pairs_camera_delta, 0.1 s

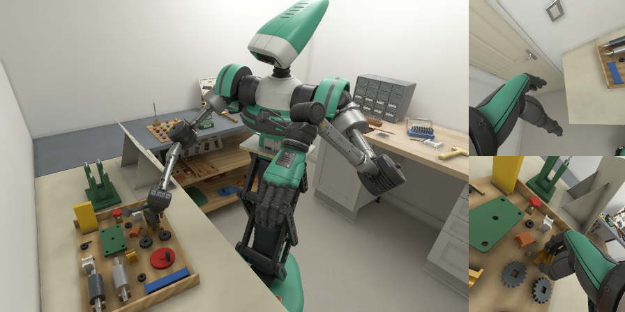R -313 266 1019, -2 87 49, -55 -42 73, 23, tips 16 29 124, 22 67 125, 4 67 125, -12 64 121, -28 64 109. L 89 112 622, -1 87 48, 55 -40 73, 96, tips 15 12 123, 21 -106 124, 4 -106 125, -13 -107 122, -28 -104 102. Base. Camera 1631, 2 -88 -48

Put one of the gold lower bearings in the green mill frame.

R: position x=+0 y=-24 z=-13 rotation rx=+0.0 ry=+0.0 rz=+0.0 grip=-15 thumb thumb_x=+2 thumb_y=+30 thumb_z=-12 index index_x=-1 index_y=-18 index_z=-6 middle middle_x=+1 middle_y=-11 middle_z=-4 ring ring_x=+0 ring_y=-3 ring_z=-1 little little_x=+0 little_y=+0 little_z=+0 | L: position x=+0 y=+0 z=+0 | base forward=+0 left=+0 turn_left=+0.0
